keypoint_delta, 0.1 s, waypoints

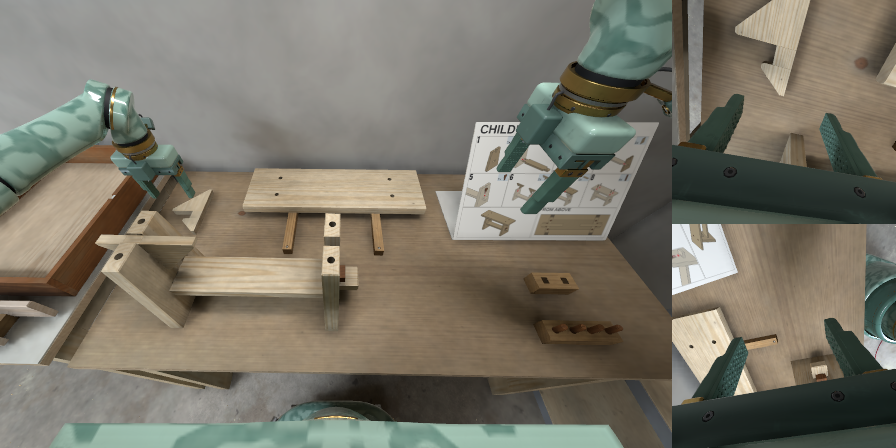R 273 253 273, 0 100 1, -1 1 -100, 78. L -400 428 432, -1 100 1, 100 1 2, 77. Base. Head 0 52. Camera 1328, 0 79 61, 100 0 0

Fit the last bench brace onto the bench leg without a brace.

R501500500 L501500501499500499499500499 B523519500 E503500
